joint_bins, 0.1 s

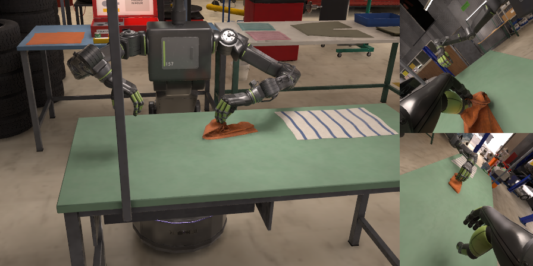R joints 83 37 -56 61 104 -96 -61, 559 -224 956, 1 0 -100, 3 100 0, 44, tips 15 17 124, 21 76 125, 4 76 125, -13 77 122, -27 79 109. L joints 46 56 -47 103 122 -57 -61, 436 128 858, 5 -49 -87, -8 87 -49, 0, tips 13 -39 125, 22 -53 126, 4 -55 128, -13 -47 122, -28 -49 110. Torso joints 306. Base. Camera 1961 -155 1529, -90 12 -43, 13 99 1

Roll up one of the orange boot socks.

128 128 128 128 128 128 128 118 128 128 128 128 128 128 128 128 128 128 128 128 128 128 128 116 128 135 126 138 133 115 0 128 128 128 128 128 128 128 128 128 128 128 128 128 128 128 128 128 128 128
